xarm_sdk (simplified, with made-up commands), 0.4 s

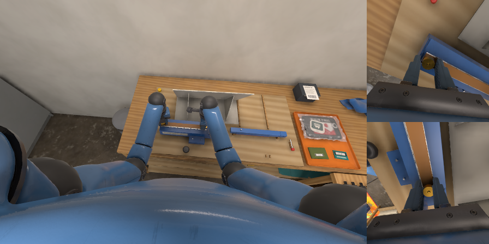R 499 -74 908, 0 0 -100, 100 -2 0, 23. L 498 162 907, 0 0 -100, 32 -95 0, 32. Base. Camera 94 6 1711, 46 4 -89, 9 -100 0
right.set_servo_cartesian([498.6, -73.6, 907.9, 179.9, -0.2, 88.7])
right.set_gripper_position(209)
left.set_servo_cartesian([497.7, 162.0, 907.2, 180.0, 0.0, 18.6])
left.set_gripper_position(290)
base.move(0.0, 0.0, 0.0)

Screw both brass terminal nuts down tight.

right.set_servo_cartesian([505.9, -77.0, 907.5, 179.9, -0.2, 50.4])
right.set_gripper_position(172)
left.set_servo_cartesian([497.6, 161.8, 907.4, 180.0, 0.0, 14.6])
left.set_gripper_position(285)
base.move(-0.1, 0.0, 0.0)
